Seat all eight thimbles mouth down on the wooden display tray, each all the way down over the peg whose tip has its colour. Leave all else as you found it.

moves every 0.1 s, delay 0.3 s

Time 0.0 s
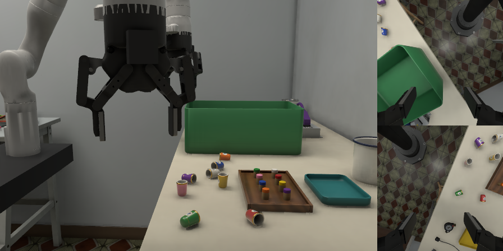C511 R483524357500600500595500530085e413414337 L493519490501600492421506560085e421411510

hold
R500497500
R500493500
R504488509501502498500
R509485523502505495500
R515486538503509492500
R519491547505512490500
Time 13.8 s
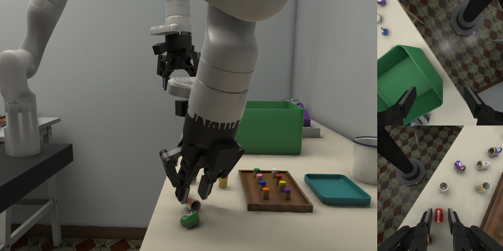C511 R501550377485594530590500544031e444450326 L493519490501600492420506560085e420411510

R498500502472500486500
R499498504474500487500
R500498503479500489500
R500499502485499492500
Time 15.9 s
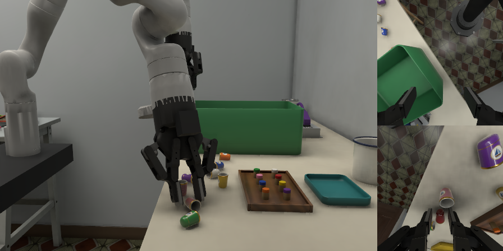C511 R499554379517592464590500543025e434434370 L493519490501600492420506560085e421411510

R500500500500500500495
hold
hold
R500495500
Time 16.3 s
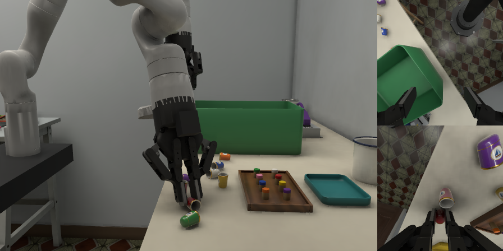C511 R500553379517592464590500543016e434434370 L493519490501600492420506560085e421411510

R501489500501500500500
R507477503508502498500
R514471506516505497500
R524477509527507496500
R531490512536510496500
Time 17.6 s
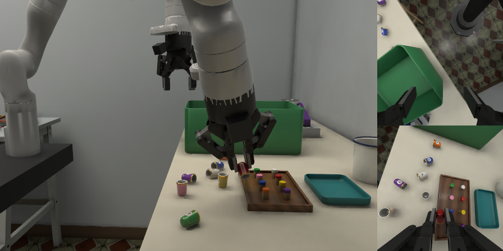C511 R528542392521575563597478493016e443457312 L493519490501600492421506560085e420411510

R518502507522502506500
R512503506515501505500
R507502505509500503500
R504502502505500501500
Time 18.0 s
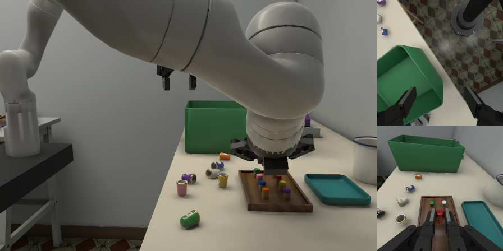C511 R538542395518546587598494482016e451489306 L493519490501600492421506560085e420411510

hold
hold
hold
R500501500
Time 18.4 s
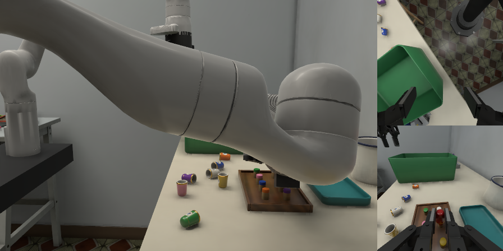C511 R541543397517536592598500482016e452496308 L493519490501600492421506560085e420411510

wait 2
R500501500
R500503500
R500505500
R500506500
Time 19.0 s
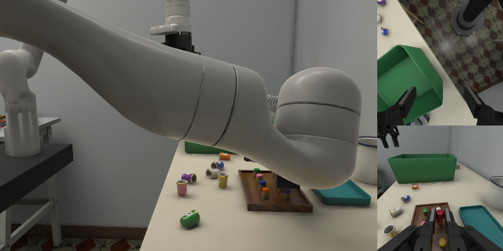C511 R541543397517536592598500482016e452496308 L493519490501600492420506560085e421411510

R500505500
R500505500
R500506500
R500506500
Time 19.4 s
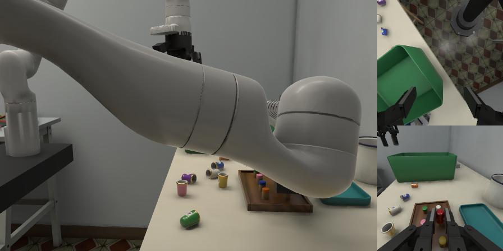C511 R541545397517536592598500482016e452498309 L493519490501600492421506560085e421411510

R500506500
R500505500
R499506500
R500505500500500500510
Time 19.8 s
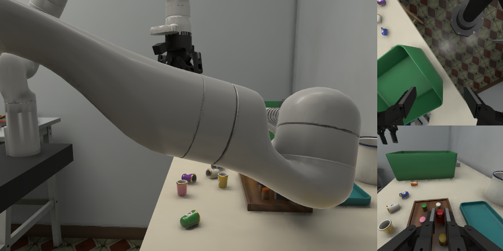C511 R541548397517536592598500482016e453499309 L493519490501600492420506560085e421411510

R500503500500500500508
R500503500
hold
hold
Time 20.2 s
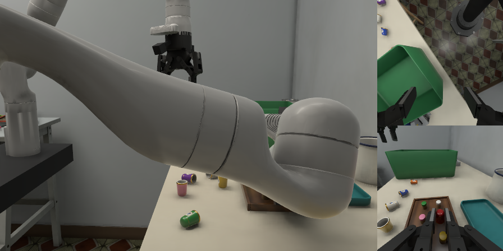C511 R541550397517536592598500482016e453501309 L493519490501600492420506560085e421411510

hold
hold
hold
hold
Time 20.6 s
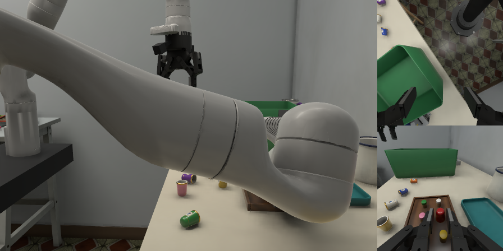C511 R541550397517536592598500482024e453501309 L493519490501600492421506560085e421411510

R500495500
R500490500
R497484500496500497500
R493482502492500493500
R488485504487500489500
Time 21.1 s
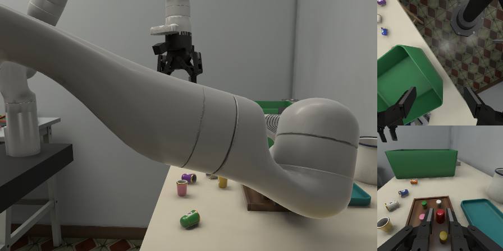C511 R541548397517536592598500482024e453499309 L493519490501600492420506560085e421411510

R484495503483499487507
R481498503480498485500
R479499504477497483500
R475498507472494482500
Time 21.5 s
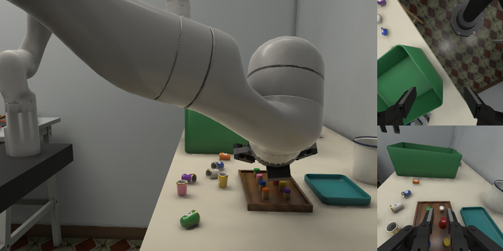C511 R536543399523549584597481484024e448481303 L493519490501600492420506560085e421411510

R472499507468492482500
R473498507467491483500
R475499506468491486500
R477499506470491489500
